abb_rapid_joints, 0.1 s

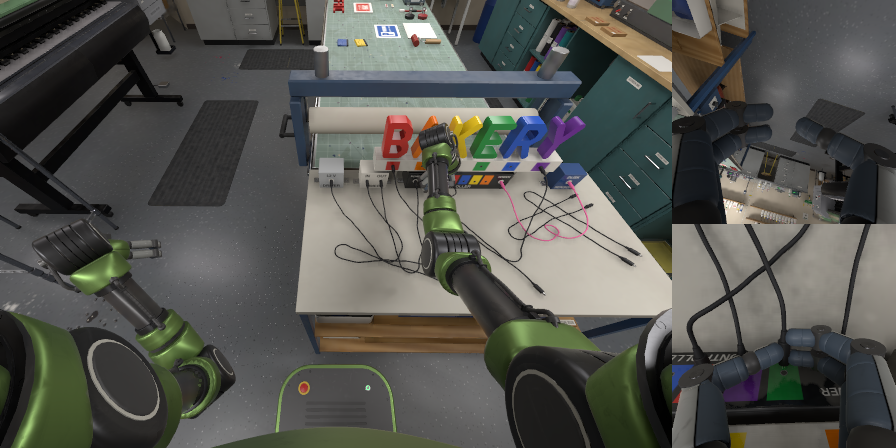R joints 5 44 60 -37 -92 -105, 727 -343 33, 6 3 -100, -9 100 3, 2, tips 0 -9 125, 12 10 130, -12 10 131. L joints 43 7 134 -11 -104 -120, 425 488 123, 48 -12 -87, -10 98 -19, 21, tips 0 20 130, 12 -18 131, -12 -18 131. Torso joints 534. Base. Head 0 55. Camera 106 0 709, 57 0 -82, 0 -100 0
T_ROB_R: MoveAbsJ [5.4,43.8,60.5,-37.2,-92.1,-104.6], vmax, fine, tool0;
T_ROB_R: g_MoveTo 1.8;
T_ROB_R: Set_thumb [0.0,-9.0,125.0];
T_ROB_R: Set_index [11.5,9.8,130.2];
T_ROB_R: Set_middle [-11.5,9.9,131.0];
T_ROB_L: MoveAbsJ [42.9,7.1,134.0,-11.0,-103.8,-120.5], vmax, fine, tool0;
T_ROB_L: g_MoveTo 20.6;
T_ROB_L: Set_thumb [0.0,19.6,129.5];
T_ROB_L: Set_index [11.5,-18.2,130.7];
T_ROB_L: Set_middle [-11.5,-18.1,130.8];
Set_torso [534.2];
Set_base [0.0,0.0,0.0];
Set_head [-0.1,55.0];

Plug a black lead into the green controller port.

T_ROB_R: MoveAbsJ [5.4,45.7,57.2,-37.2,-90.8,-103.5], vmax, fine, tool0;
T_ROB_R: g_MoveTo 0.0;
T_ROB_R: Set_thumb [0.0,7.0,114.0];
T_ROB_R: Set_index [11.5,-6.2,119.8];
T_ROB_R: Set_middle [-11.5,-8.3,119.6];
T_ROB_L: g_MoveTo 20.5;
T_ROB_L: Set_thumb [0.0,19.5,129.6];
T_ROB_L: Set_index [11.5,-17.9,130.6];
T_ROB_L: Set_middle [-11.5,-18.8,130.6];
